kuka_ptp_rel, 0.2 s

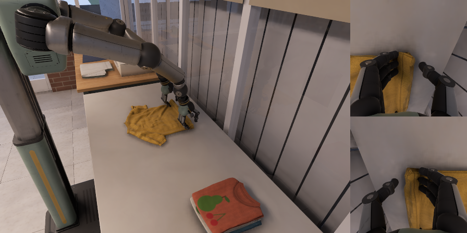R joints 75 10 -122 52 -42 -6 -41, 681 -137 33, 30 -1 -95, -95 1 -30, 45, tips 0 -32 145, 23 30 147, 0 31 146, -23 31 147. L joints 74 10 -121 51 -42 -6 -42, 682 133 33, 30 0 -95, 95 0 30, 45, tips 0 32 145, 23 -30 147, 0 -30 147, -23 -31 147. Torso joints 890. Base. Camera 172 -1040 754, 34 76 -55, 91 -41 1

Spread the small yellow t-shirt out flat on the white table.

R: PTP_REL {A1 0.02, A2 0.06, A3 0.00, A4 0.07, A5 0.01, A6 -0.02, A7 0.00}
R: GRIP(45.3)
L: PTP_REL {A1 0.02, A2 0.03, A3 0.01, A4 0.09, A5 -0.01, A6 -0.04, A7 0.03}
L: GRIP(45.0)
SET_base({forward 3.6, left 0.0, turn_left 0.00})
